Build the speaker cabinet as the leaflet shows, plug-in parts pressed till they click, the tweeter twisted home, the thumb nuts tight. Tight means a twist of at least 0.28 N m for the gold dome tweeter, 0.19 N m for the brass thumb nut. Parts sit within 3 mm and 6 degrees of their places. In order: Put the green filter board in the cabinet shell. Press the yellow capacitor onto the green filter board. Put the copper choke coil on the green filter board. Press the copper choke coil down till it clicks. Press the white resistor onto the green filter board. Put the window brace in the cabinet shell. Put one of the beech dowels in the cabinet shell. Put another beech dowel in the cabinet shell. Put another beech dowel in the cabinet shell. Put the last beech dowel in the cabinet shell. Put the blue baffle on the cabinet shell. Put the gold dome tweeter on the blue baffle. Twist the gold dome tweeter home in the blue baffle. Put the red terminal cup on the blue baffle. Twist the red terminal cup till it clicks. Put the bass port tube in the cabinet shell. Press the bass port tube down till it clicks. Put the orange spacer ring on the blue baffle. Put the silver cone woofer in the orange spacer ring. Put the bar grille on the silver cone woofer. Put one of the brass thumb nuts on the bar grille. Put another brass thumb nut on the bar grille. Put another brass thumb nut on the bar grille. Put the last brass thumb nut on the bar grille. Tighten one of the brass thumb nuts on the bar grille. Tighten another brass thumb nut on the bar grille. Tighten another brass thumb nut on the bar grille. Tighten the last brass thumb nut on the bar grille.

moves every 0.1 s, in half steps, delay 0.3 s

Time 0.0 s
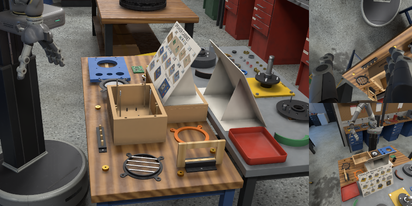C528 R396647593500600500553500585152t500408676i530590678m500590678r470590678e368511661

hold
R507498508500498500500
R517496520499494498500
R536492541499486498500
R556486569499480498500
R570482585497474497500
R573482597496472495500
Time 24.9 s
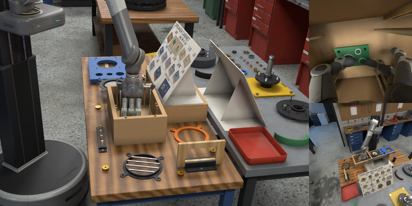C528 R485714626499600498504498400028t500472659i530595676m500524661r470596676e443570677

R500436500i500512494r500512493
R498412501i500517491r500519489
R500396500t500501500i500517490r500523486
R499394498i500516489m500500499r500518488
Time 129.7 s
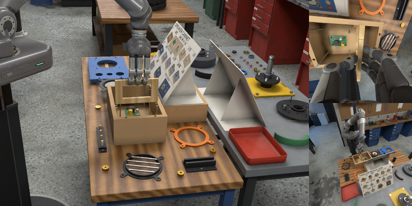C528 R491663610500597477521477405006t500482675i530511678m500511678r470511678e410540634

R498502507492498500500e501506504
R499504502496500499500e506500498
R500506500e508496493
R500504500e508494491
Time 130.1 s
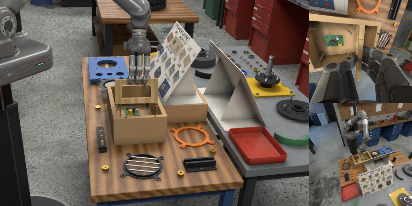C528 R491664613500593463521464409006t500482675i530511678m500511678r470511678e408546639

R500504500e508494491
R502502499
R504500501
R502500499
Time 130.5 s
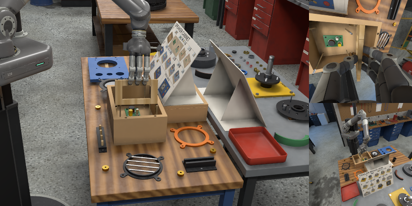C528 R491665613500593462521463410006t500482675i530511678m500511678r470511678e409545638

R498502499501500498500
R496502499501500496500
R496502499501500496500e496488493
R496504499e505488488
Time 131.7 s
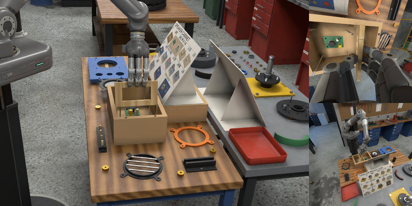C528 R491667613502593463520463409006t500482675i530512678m500511678r470511678e410543636

R503502482514500504500
R502500480518500503500
R502498480521500502500t500522490r500485493
R502498480520500504500
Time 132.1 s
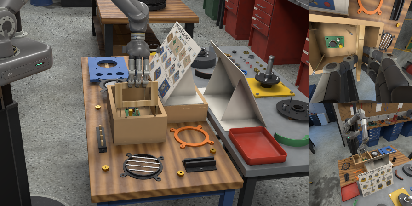C528 R491668612501595468520469407006t500482675i530512678m500511678r470511678e412541633

R504498484516500504500
R503500491511500501500
R500500494506500500500
hold
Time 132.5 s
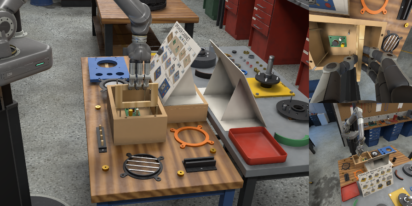C528 R491668608499598481521481404006t500482675i530512678m500511678r470511678e418535623

hold
hold
hold
hold
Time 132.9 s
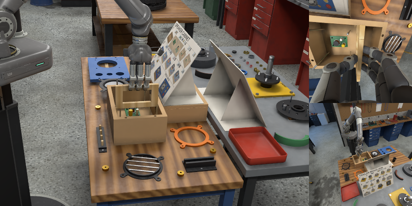C528 R492668607498599486521487403006t500482675i530512678m500511678r470511678e420533619

R500514500
R500534500
R500560500
R500578500
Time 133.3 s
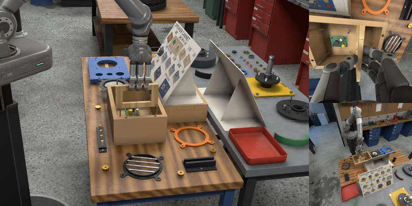C528 R492668607498599486521487403006t500482675i530512678m500511678r470511678e420533619

R499578498
R499568498
R498546499
R498524501
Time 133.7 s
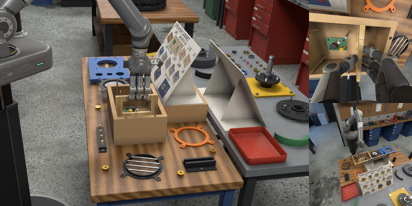C528 R492680607498599486521487403006t500482675i530512678m500511678r470511678e425540622

R500508500
hold
hold
hold
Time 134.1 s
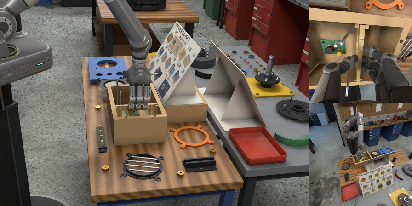C528 R492692607498599486521487403006t500482675i530512678m500511678r470511678e430547623

Rt500511496i500495498m500494498r500493497
Rt500501500i500499500m500499500r500499500
Rt500498500i500501500m500501500r500501500
Rt500497500i500503500m500503500r500503500
Rt500497499i500504499m500504499r500504499
Rt500493500i500510500m500511500r500512500
Rr500510500
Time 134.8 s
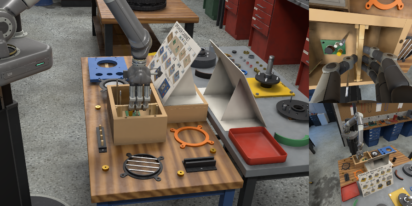C528 R492692607498599486521487403010t500480676i530513678m500513678r470512679e430547623

Rt500497500m500507500
hold
hold
R500492500
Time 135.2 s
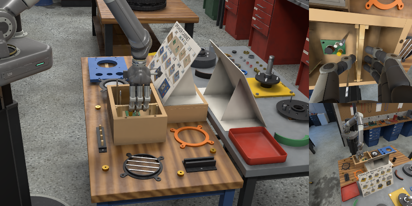C528 R492692607498599486521487403025t500474676i530522678m500522678r470522678e430547623

R500474500
R499464498
R498470499
R498480501501500502500
R500488500
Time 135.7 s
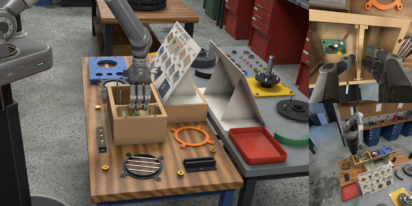C528 R492689607498599486521487403026t500474676i530523678m500523678r470524678e429545623

R502494499
hold
hold
hold
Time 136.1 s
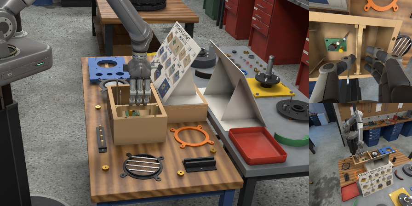C528 R492684607498599486521487403026t500474676i530523678m500523678r470524678e427542622

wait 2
Rt500497502i500505502m500504502r500505502
Rt500481506i500523504m500519505r500523504
Rt500457506i500557502m500543505r500557502
Rt500442500i500580488m500557500r500580488
Rt500452496i500571480m500549495r500571480
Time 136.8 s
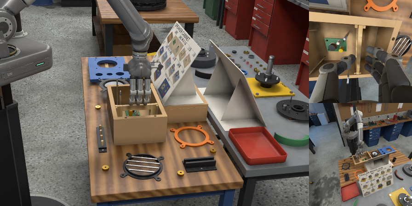C528 R492684607498599486521487403027t500474676i530524678m500524678r470524679e427542622

Rr500542481
Rt500483495i500519488
Rt500491497i500512491r500513490
Ri500509493
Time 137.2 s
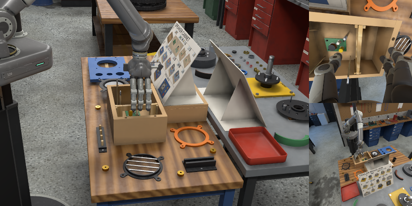C528 R492684607498599486521487403131t500424681i530599674m500578682r470600674e427542622

R496494493500502500500t500506499m500492500
R490486480502504499500t500511500m500488500
R481474458506510498500t500511500m500489500r500501499
R470460430508516498500t500509499i500501499m500490499
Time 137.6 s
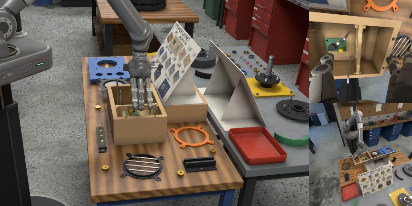C528 R492684607498599486521487403152t500408676i530622659m500590678r470622659e427542622

R462452409510518497500t500508499m500490499
R455452399512520498500t500507499m500489499
R456458405510522499500t500507500m500488500
R463466419508518498500t500507500m500487500
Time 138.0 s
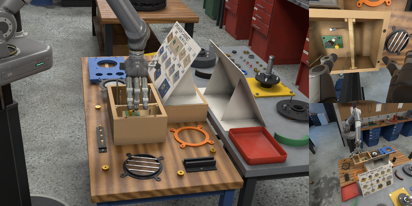C528 R488678598498599490514490401133t500420676i530624657m500576679r470624657e425535615

R474474441506512498500t500508500m500487500
R482482462504508499500t500508500m500488500
R491492478502506499500t500509500m500487500
Rt500509500m500488500
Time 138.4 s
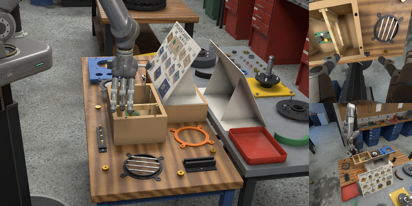C528 R479669578500600498499498400111t500428676i530625657m500562678r470625657e422522598

Rt500510500m500488500
Rt500510500m500488500
Rt500510500m500488500
Rt500510500m500488500
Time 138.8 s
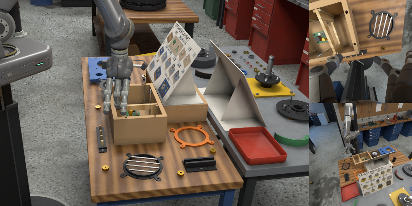C528 R476667572501600501494501400090t500435676i530625657m500549678r470625657e420519593

Rt500511500m500488500
Rt500511500m500489500
Rt500512500m500495500
Rt500512500m500495500 B500500494
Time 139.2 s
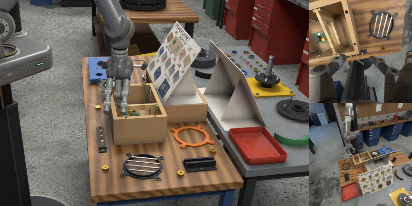C528 R476667572500600500494500400062t500447676i530625657m500533678r470625657e420519594

Rt500512500 B500500483
Rt500513499m500498500 B500500472
R499500496t500513499 B500500462
Rt500506498i500498502m500490497r500498501 B500500453
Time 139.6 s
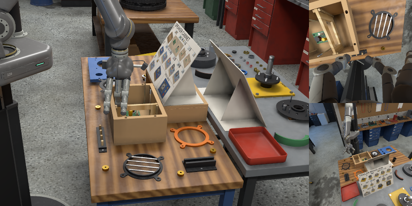C528 R476667571500600500494500400040t500460676i530625657m500524678r470625657e420519593

R499498498t500501500i500500501m500500501r500500499 B500500446
Rt500504499m500495498r500501500 B500500439
Rt500517495i500497503m500479491r500497503 B500500433
Rt500503501i500500499m500503501r500501500 B500500428
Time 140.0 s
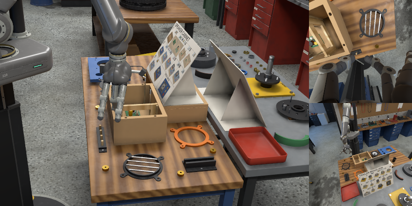C528 R475667558500600500483500402024t500473675i530625657m500520678r470624657e422519586

R499500498i500501499 B500500424
Rm500515505 B500500422
Rt500497501 B500500422
B500500424
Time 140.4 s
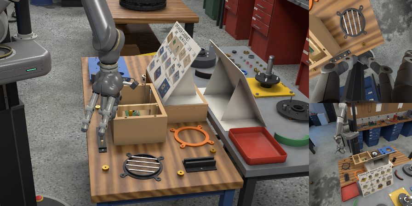C528 R469667534500600500463500407002t500482673i530622659m500507673r470623659e423519573

B500500426
B500500429
B500500434
B500500441
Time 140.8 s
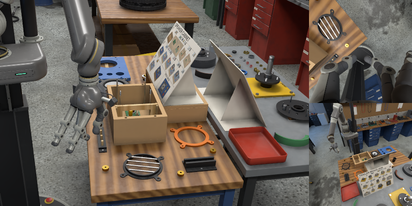C528 R456667508500600500442500419021t500477676i530625657m500521678r470625657e420519557

R501500502 B500500448
B500500456
B500500465
B500500475
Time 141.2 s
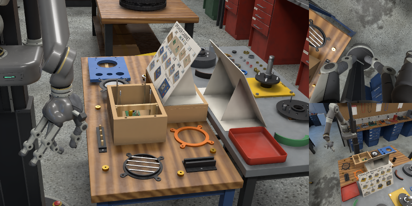C528 R440667489501600500426500432022t500476676i530624657m500522678r470625657e415519544

R501500502 B500500486
R502500501501500502500 B499500495
B492500500
B482500501
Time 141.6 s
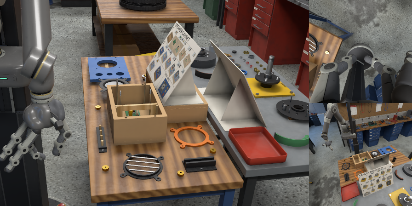C528 R430667481501600500419500441022t500476676i530624657m500522678r470625657e411519538

B470500501
B460500501
R499498504 B451500500
B444500500
